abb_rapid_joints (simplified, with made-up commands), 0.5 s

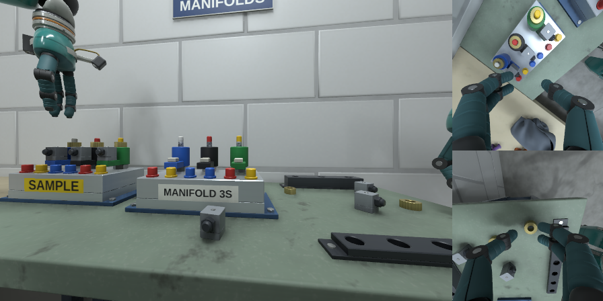R joints 107 101 -71 125 105 -86 -131, 413 -322 40, 0 1 -100, -100 0 0, 33, tips 0 -25 146, 12 25 147, -12 24 146. L joints 128 98 -73 96 -70 110 -110, 463 397 195, 1 0 -100, -77 -64 0, 45, tips 0 31 145, 12 -31 147, -12 -31 146. Torso joints 369. Base. Head 6 0. Camera 183 9 104, 99 10 0, 10 -99 0
T_ROB_R: MoveAbsJ [106.7,101.2,-71.3,124.7,104.5,-85.6,-131.0], v10, fine, tool0;
T_ROB_R: g_MoveTo 32.7;
T_ROB_R: Set_thumb [0.0,-25.4,145.6];
T_ROB_R: Set_index [11.5,24.5,146.7];
T_ROB_R: Set_middle [-11.5,24.2,146.5];
T_ROB_L: MoveAbsJ [128.0,97.9,-73.2,96.1,-70.0,109.7,-109.5], v10, fine, tool0;
T_ROB_L: g_MoveTo 44.9;
T_ROB_L: Set_thumb [0.0,31.3,145.1];
T_ROB_L: Set_index [11.5,-30.7,146.6];
T_ROB_L: Set_middle [-11.5,-30.7,146.3];
Set_torso [369.1];
Set_base [0.0,0.0,0.0];
Set_head [5.9,0.1];

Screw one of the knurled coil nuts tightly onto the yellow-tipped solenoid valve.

T_ROB_R: MoveAbsJ [105.0,101.6,-71.9,126.0,103.0,-83.5,-130.5], v20, fine, tool0;
T_ROB_R: g_MoveTo 24.2;
T_ROB_R: Set_thumb [0.0,-20.4,145.6];
T_ROB_R: Set_index [11.5,20.0,146.7];
T_ROB_R: Set_middle [-11.5,19.7,146.5];
T_ROB_L: MoveAbsJ [127.9,97.9,-73.3,96.3,-70.1,109.5,-109.7], v10, fine, tool0;
T_ROB_L: g_MoveTo 45.4;
T_ROB_L: Set_thumb [0.0,32.0,145.2];
T_ROB_L: Set_index [11.5,-30.8,146.5];
T_ROB_L: Set_middle [-11.5,-30.3,146.4];
Set_base [0.1,0.0,0.0];
Set_head [5.9,0.0];
